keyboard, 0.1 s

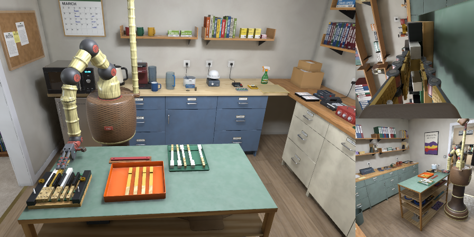R -627 811 1042, 10 9 -99, 0 100 9, 18. Base. Camera 853, 1 42 91, 100 -2 0

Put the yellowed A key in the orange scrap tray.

> r1 k1 x7
